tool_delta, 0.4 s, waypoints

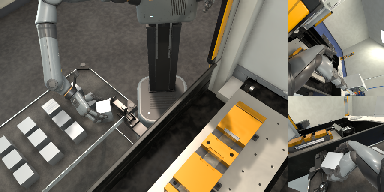R -238 958 537, 73 66 17, 22 2 -98, 77, tips 17 0 123, 28 94 125, 6 94 125, -13 40 66. L 140 531 731, -51 -6 -86, -84 -21 51, 96, tips 17 13 122, 29 -106 124, 6 -107 125, -18 -107 121. Camera 1987, -4 85 53, 100 5 0

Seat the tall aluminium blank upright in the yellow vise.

R492499509500500500481t500511500i500494500m500494500r500500499 L500500499500500500500
